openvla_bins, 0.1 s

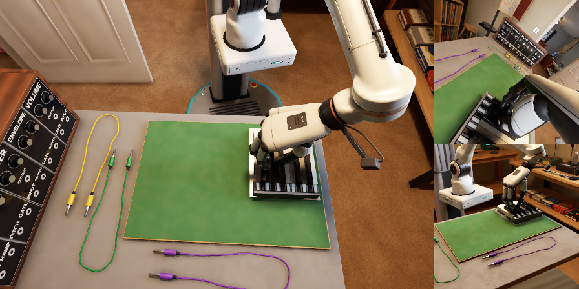R 150 44 653, 0 47 88, -100 -4 2, 17, tips 21 46 176, 34 85 178, 9 84 178, -14 60 79, -32 60 72. Camera 1545, -3 -48 -88

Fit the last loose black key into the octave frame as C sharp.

131 127 126 128 135 127 36 128 129 128 128 128 128 128 129 128 127 128 130 129 126 130
